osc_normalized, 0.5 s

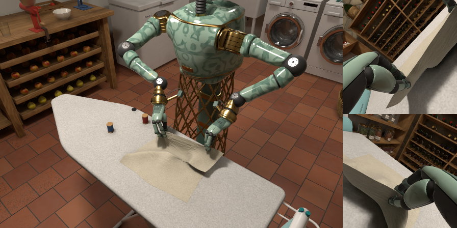R 405 109 946, 7 39 -92, 95 25 18, 0, tips 15 30 105, 19 42 106, 3 40 106. L 357 279 950, 31 0 -95, -95 0 -31, 0, tips 15 -34 105, 16 -44 106, 4 -42 105. Camera 958 620 1618, -60 -52 -61, -65 76 0

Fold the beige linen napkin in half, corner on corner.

[-0.009, -0.049, 0.018, -0.016, 0.024, -0.043, 0.99, 0.000, 0.000, 0.000, 0.000, 0.000, 0.000, 0.000, 0.000, 0.000, 0.000, 0.000, 0.000, 0.000, 0.000, 0.000, 1.00, 0.000, 0.000, 0.000, 0.000, 0.000, 0.000, 0.000, 0.000, 0.000]
